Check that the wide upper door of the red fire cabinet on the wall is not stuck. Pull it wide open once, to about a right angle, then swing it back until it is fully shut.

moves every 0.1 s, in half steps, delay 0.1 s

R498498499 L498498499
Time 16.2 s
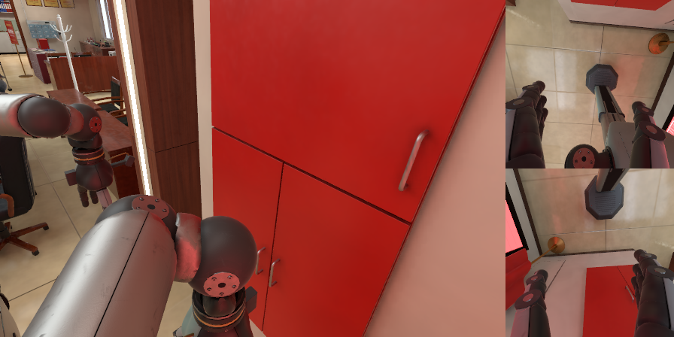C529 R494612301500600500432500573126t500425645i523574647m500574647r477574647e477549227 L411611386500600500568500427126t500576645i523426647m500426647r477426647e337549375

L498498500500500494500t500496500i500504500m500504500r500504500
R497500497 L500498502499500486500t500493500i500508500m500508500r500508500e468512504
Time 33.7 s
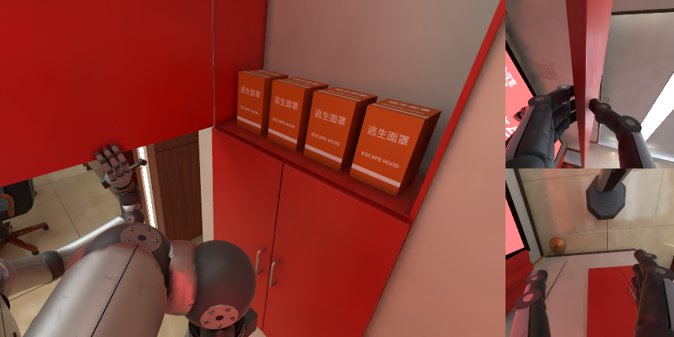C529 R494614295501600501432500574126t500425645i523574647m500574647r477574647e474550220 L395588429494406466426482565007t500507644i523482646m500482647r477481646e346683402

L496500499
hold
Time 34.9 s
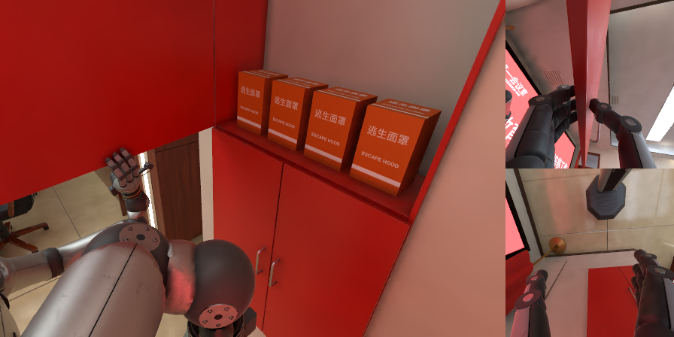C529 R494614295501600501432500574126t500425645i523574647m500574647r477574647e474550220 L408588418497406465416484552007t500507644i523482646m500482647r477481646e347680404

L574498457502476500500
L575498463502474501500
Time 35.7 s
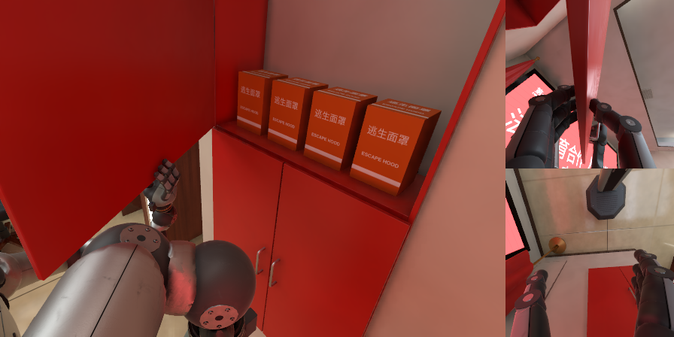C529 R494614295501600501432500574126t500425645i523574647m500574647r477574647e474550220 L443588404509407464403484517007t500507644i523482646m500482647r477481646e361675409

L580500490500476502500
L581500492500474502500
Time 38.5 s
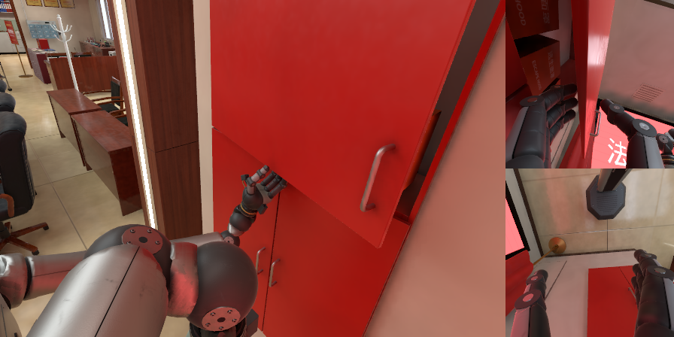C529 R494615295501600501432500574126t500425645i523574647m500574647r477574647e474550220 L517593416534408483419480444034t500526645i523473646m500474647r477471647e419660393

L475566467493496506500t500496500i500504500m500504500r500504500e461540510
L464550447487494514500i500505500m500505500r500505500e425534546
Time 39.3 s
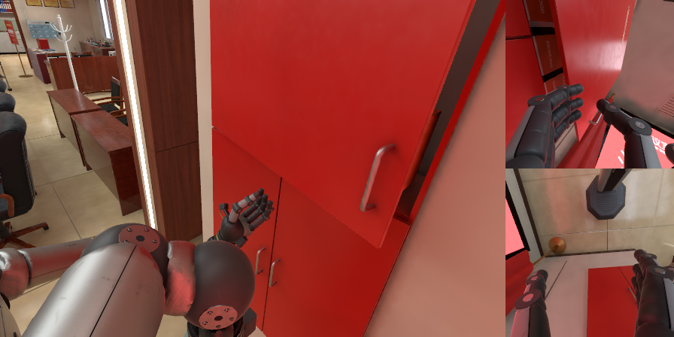C529 R494614295501600501432500574126t500425645i523574647m500574647r477574647e474550220 L508601395554417508433451445018t500519644i523482646m500483647r477481647e397661408

L526404446483492516500t500496500i500504500m500505500r500505500e551460489
L536406462488496511500t500496500i500505500m500505500r500505500
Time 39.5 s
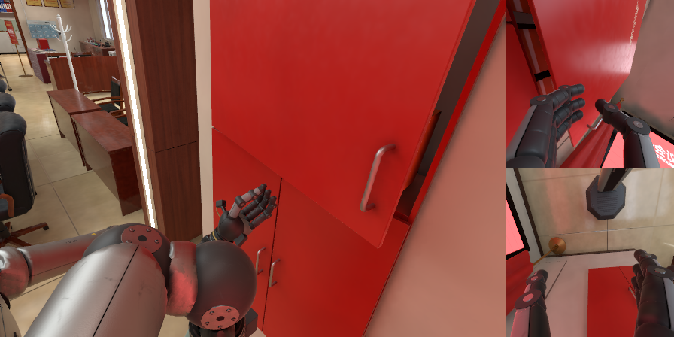C529 R494614295501600501432500574126t500425645i523574647m500574647r477574647e474550220 L510592388561422517440441446013t500517644i523484646m500486647r477484647e401657409

L544410477493498506500t500496500i500505500m500505500r500505500
L549432498t500496500i500505500m500505500r500505500
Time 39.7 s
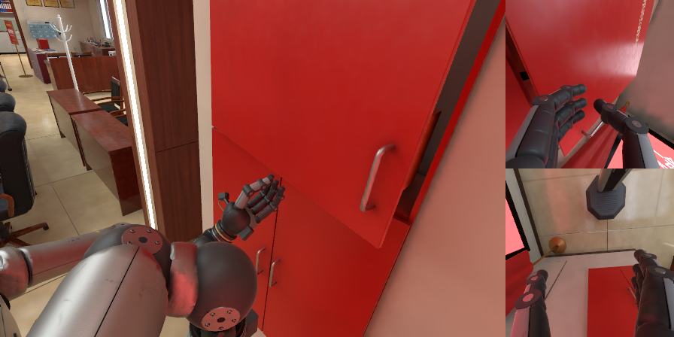C529 R494615295501600501432500574126t500425645i523574647m500574647r477574647e474550220 L515581383564426521443436448008t500515644i523486646m500489647r477487647e407652407

L551454514t500496500i500505500m500505500r500505500
L545478522t500496500i500505500m500504500r500505500
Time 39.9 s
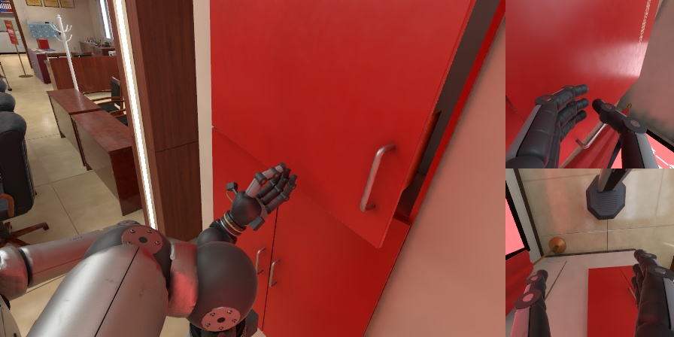C529 R495615295501600501432500574126t500425645i523574647m500574647r477574647e474550220 L522572383564427523444435448001t500512644i523490647m500493647r477491647e415646403

L535492524498500500500t500496501i500505500r500505500
L530500521499498502500t500496501r500503500
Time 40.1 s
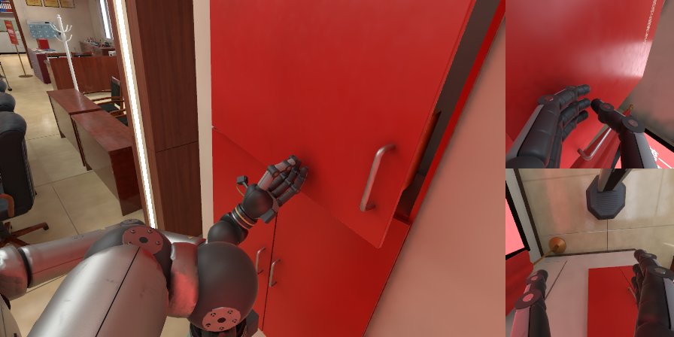C529 R495615295501600501432500574126t500425645i523574647m500574647r477574647e474550220 L526571385564427523444435448000t500510645i523492647m500494647r477493647e416645402

L528498522500496502500t500499499i500501499m500503499r500502499
L532498523500492502500t500496498i500502500r500502499
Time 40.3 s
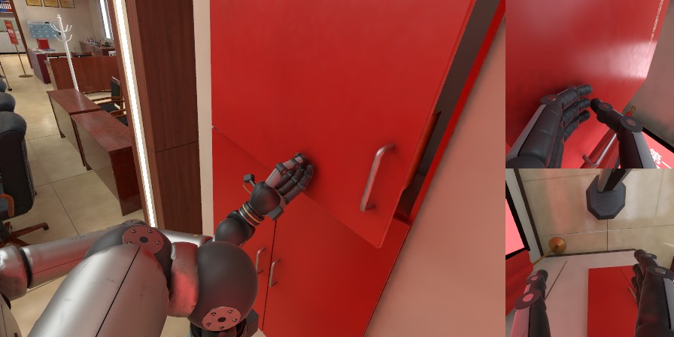C529 R494615295501600501432500574126t500425645i523574647m500574647r477574647e474550220 L530571387565427523445434449000t500509646i523495646m500495647r477495647e418645401

L537498526498490500500i500502500r500502499
L537498526498490500500
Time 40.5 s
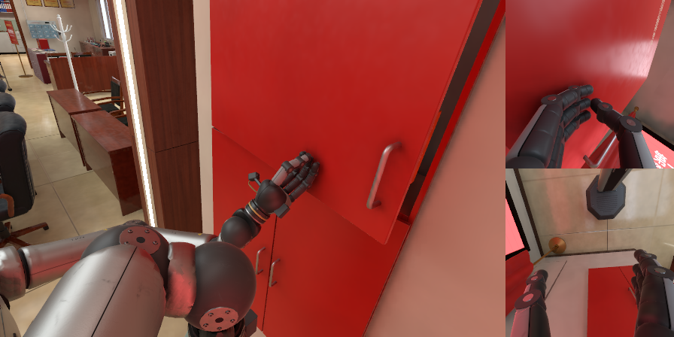C529 R494614295501600501432500574126t500425645i523574647m500574647r477574647e474550220 L534571390565428525447434447000t500509645i523496646m500495647r477496646e421644399

L535500526499490502500
L531500525499490502500
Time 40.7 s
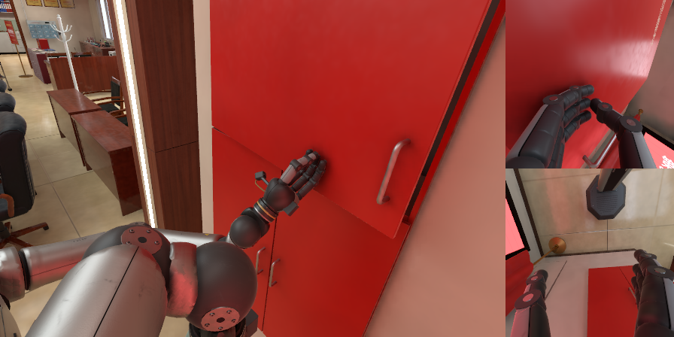C529 R494615295501600501432500574126t500425645i523574647m500574647r477574647e474550220 L539571393564428528449434445000t500509645i523497646m500495647r477497646e424643396

L525498525499490502500
L522496523498492500500
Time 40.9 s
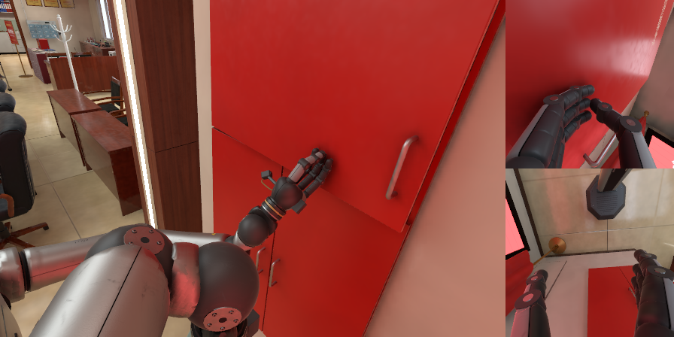C529 R495615295501600501432500574126t500425645i523574647m500574647r477574647e474550220 L543571396563429531452433444000t500509645i523498646m500494647r477497646e427641393

L521496519498494500500
L519498518498494500500
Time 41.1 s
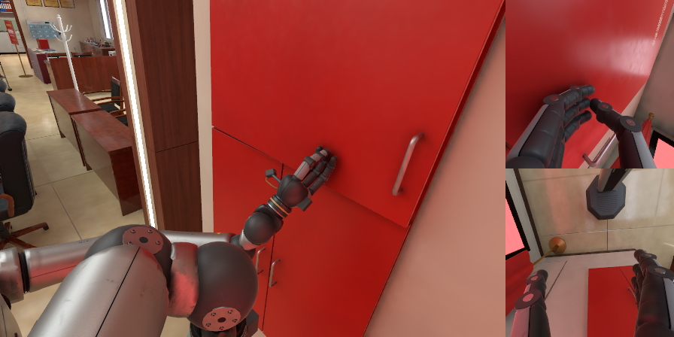C529 R494615295501600501432500574126t500425645i523574647m500574647r477574647e474550220 L546571398562429533454432443000t500508645i523498646m500494647r477497646e430640390

L515498517499494502500
L512498514500494502500
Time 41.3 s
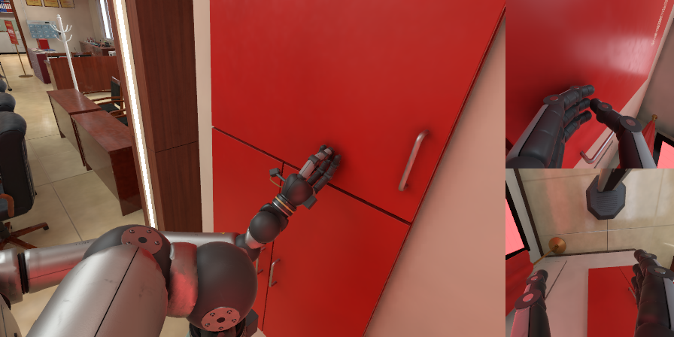C529 R494615295501600501432500574126t500425645i523574647m500574647r477574647e474550220 L550571401562430535456432442000t500508645i523498646m500494647r477497646e433638386

L505498511500496500500
L503498512
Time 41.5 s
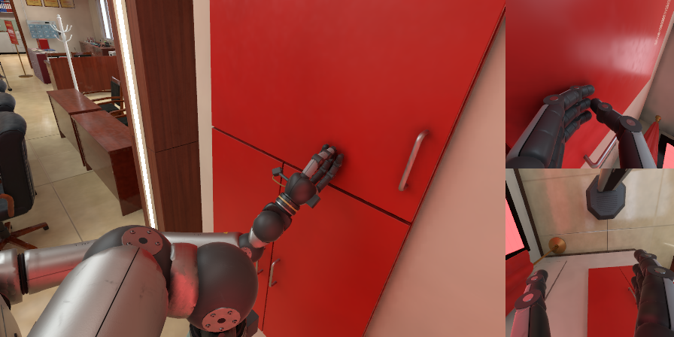C529 R494614295501600501432500574126t500425645i523574647m500574647r477574647e474550220 L551571401562430536457432441000t500509645i523498646m500496647r477497646e434638385

Lm500501499
L503500512t500497498
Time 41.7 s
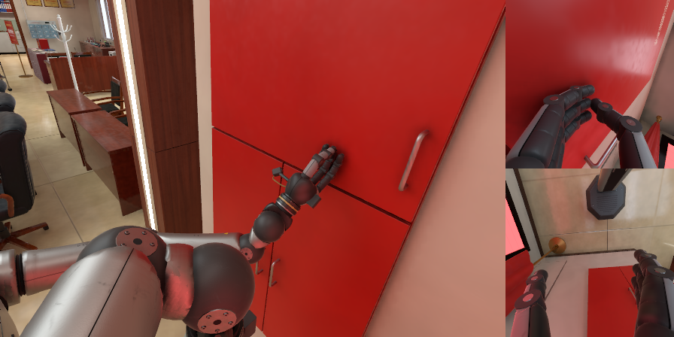C529 R494614295501600501432500574126t500425645i523574647m500574647r477574647e474550220 L551571401561430536457432441000t500509645i523498646m500496647r477497646e434637385

Lm500500499
L500500510i500499500
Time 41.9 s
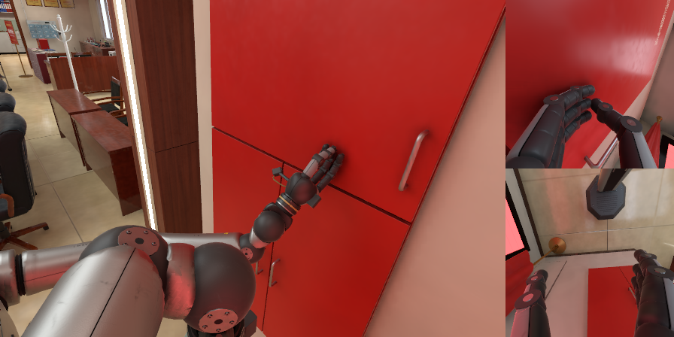C529 R494614295501600501432500574126t500425645i523574647m500574647r477574647e474550220 L551571401561430537457432441000t500510645i523498646m500497647r477498646e434637385

L492502502m500499500
L482506492t500497498m500498500
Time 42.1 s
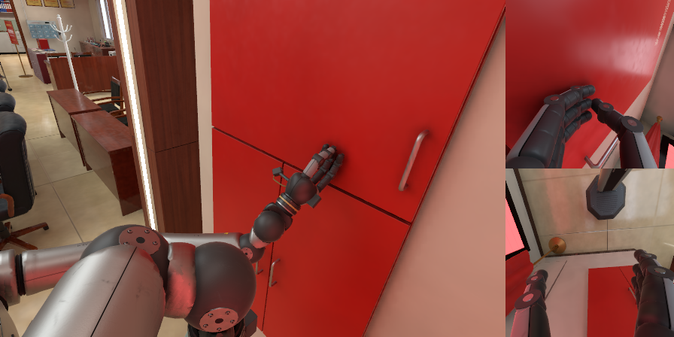C529 R494614295501600501432500574126t500425645i523574647m500574647r477574647e474550220 L551571401562430537457431441000t500510645i523498646m500497646r477498646e434637385

L464512478t500502500i500494501m500494501r500494501
L445512460t500501500i500496501m500497500r500496501
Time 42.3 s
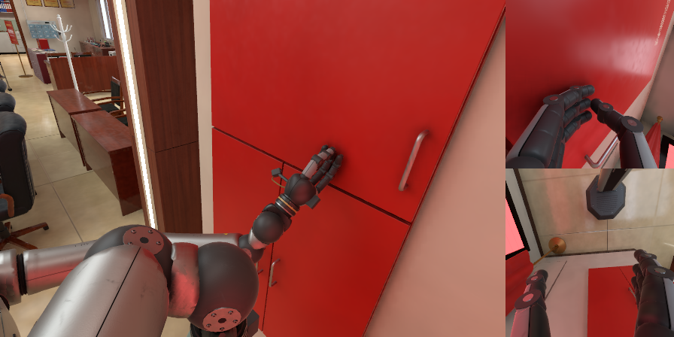C529 R495615295501600501432500574126t500425645i523574647m500574647r477574647e474550220 L550572401562430537458431441000t500509644i523497646m500494647r477498646e433639386

L431514447t500506501i500492501m500493500r500492501e471516534
L425516440t500508500i500491500m500491500r500490500e471506534
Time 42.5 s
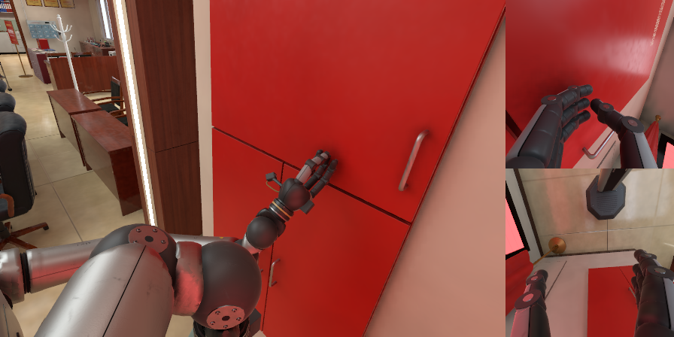C529 R495615296501600501432500574126t500425645i523574647m500574647r477574647e474550220 L545574397562430537458431441001t500510644i523494647m500492647r477494646e429642390

R496498499 L427520440t500511500i500488500m500489500r500488500e477512524
L433520445t500511500i500488500m500489500r500488500e482506519
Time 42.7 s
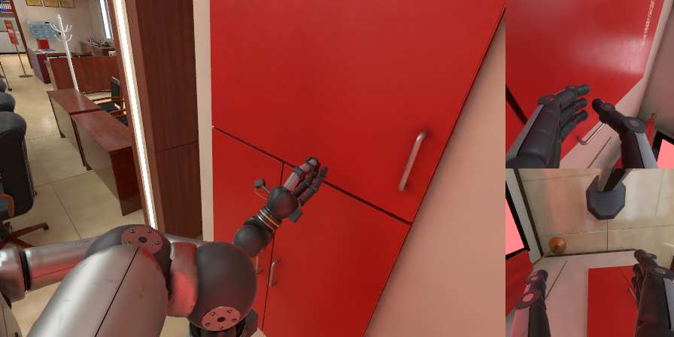C529 R494614295501600501432500574126t500425645i523574647m500574647r477574647e474550220 L537576391562430537457431441009t500514645i523490647m500487647r477490647e426642394

L443516454t500512500i500488500m500489500r500488500e492474518
L454512464t500512500i500488500m500489500r500488500e499436519
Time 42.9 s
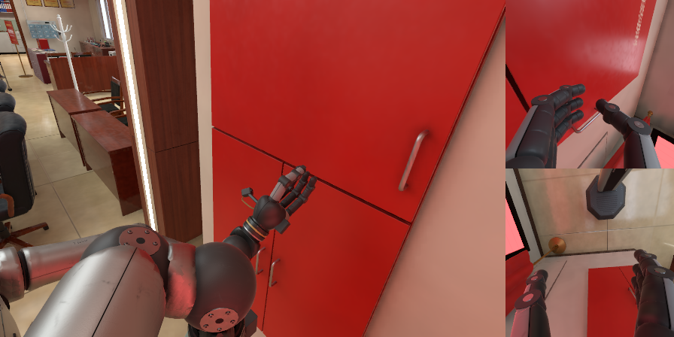C529 R494614295501600501432500574126t500425645i523574647m500574647r477574647e474550220 L529578384562430537457431441021t500520645i523482647m500481647r477482647e423643396

R496498499 L464508472t500512500i500488500m500489500r500488500e505426511
L473504482t500511500i500488500m500490500r500488500e509440502
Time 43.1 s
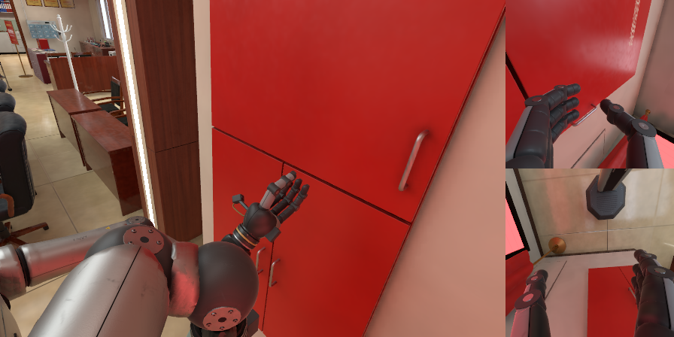C529 R495615295501600501432500574126t500425645i523574647m500574647r477574647e474550220 L525580380562430537458431441035t500527645i523475647m500474647r477475647e423637399

Re497498503 L483500490t500511500i500488500m500489500r500489500e506466499
L491498496t500512500i500489500m500489500r500489500e506488499
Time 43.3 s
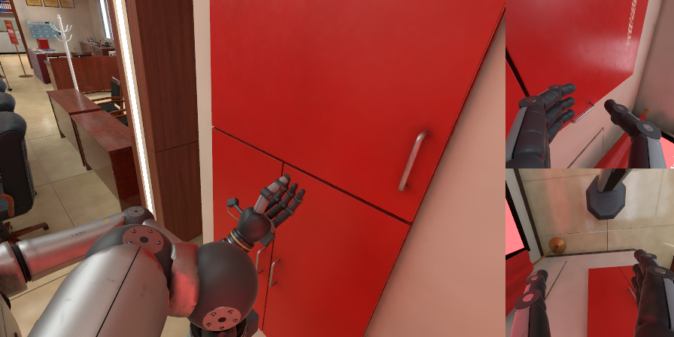C529 R494615295501600501432500574126t500425645i523574647m500574647r477574647e474550220 L522581378562430536458432441048t500533645i523468647m500468647r477468647e423630399

Lt500512500i500489500m500488500r500488500
Lt500513500i500489500m500488500r500488500
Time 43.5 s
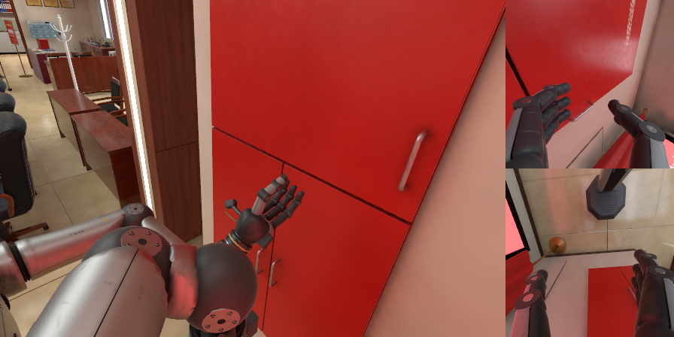C529 R494615295501600501432500574126t500425645i523574647m500574647r477574647e473550220 L522581377561430537457432441064t500541645i523460647m500460647r477460647e423628399

Lt500513500i500488500m500488500r500488500
Lt500513500i500488500m500489500r500489500
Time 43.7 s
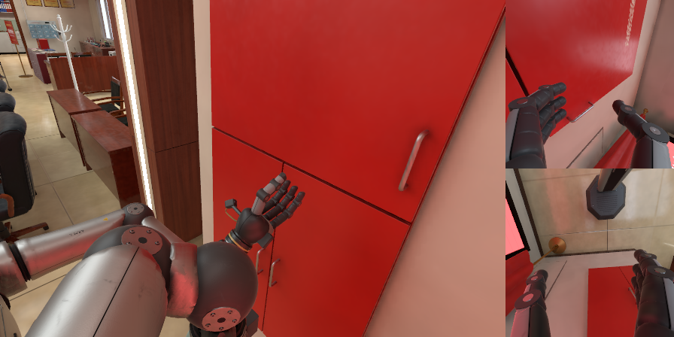C529 R494614295501600501432500574126t500425645i523574647m500574647r477574647e473550220 L522581378561430537458432441075t500546645i523455647m500454647r477454647e423628399

L494498500t500513500i500488500m500489500r500489500
Lt500513500i500489499m500489499r500489500
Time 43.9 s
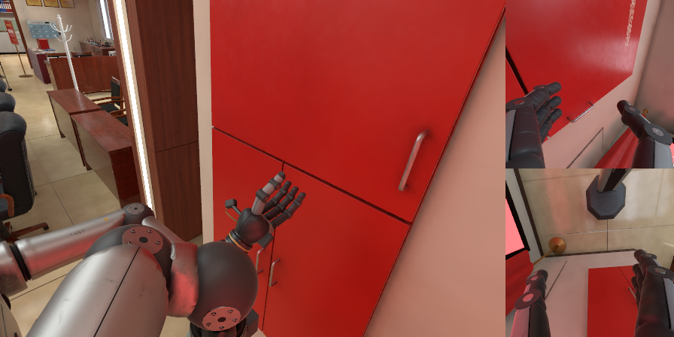C529 R495615295501600501432500574126t500425645i523574647m500574647r477574647e473550220 L522581378561430537458432441089t500554645i523447647m500447647r477447647e423628399

Lt500511500i500489499m500489499r500488499
Lt500509500i500489499m500489499r500489499
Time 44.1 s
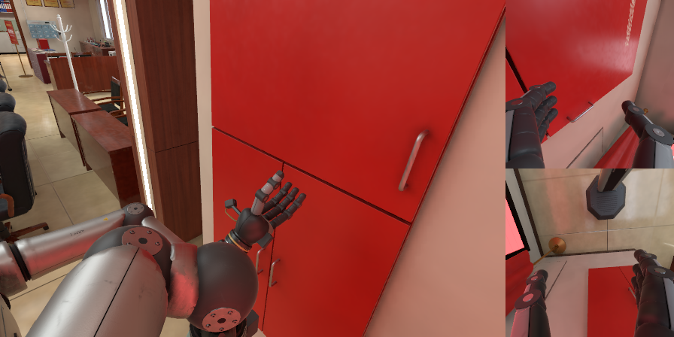C529 R494615295501600501432500574126t500425645i523574647m500574647r477574647e473550220 L521581378561430537457432441107t500563645i523438647m500438647r477438647e423628399

Lt500509500i500493500m500489499r500492500
Li500493500m500493500r500493500
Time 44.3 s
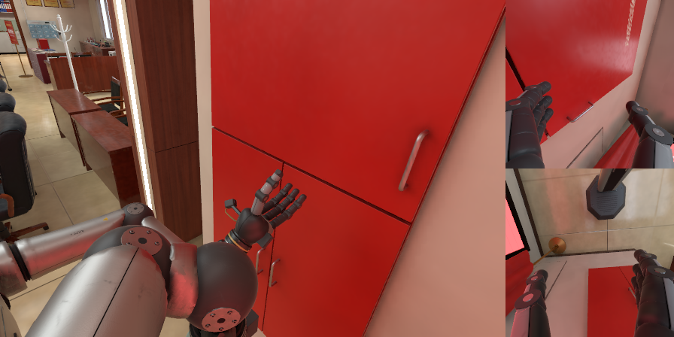C529 R494615295501600501432500574126t500425645i523574647m500574647r477574647e473550220 L521581378561430537457432441117t500567645i523433647m500433647r477433647e423628399

Lt500506499
Lt500503500
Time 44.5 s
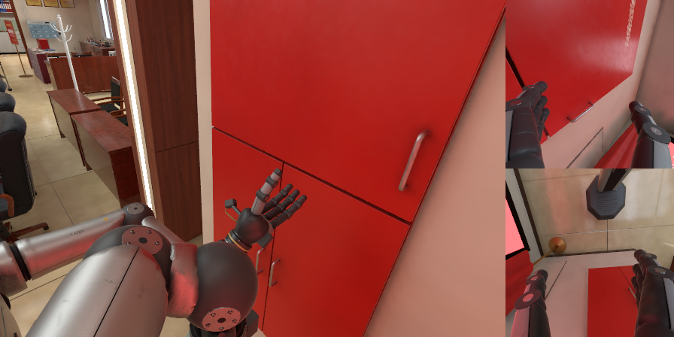C529 R494615295501600501432500574126t500425645i523574647m500574647r477574647e473550220 L521581378561430537457432441126t500572645i523428646m500426646r477428646e423628399

Lt500502500
hold
